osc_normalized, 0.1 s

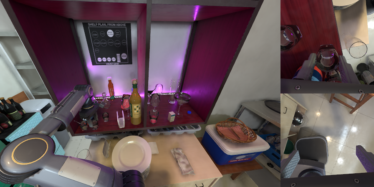R 332 -269 505, 17 0 -99, 0 -100 1, 110. L 13 616 372, 0 0 -100, -70 -71 0, 43. Base. Head 58 30. Camera 18 77 840, 47 73 -50, 84 -54 0

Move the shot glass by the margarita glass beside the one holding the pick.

[0.000, 0.000, 0.000, 0.000, 0.000, 0.000, -1.00, 0.004, -0.001, -0.005, 0.000, 0.000, 0.000, -0.06, 0.000, 0.000, 0.000, 0.000, 0.000]
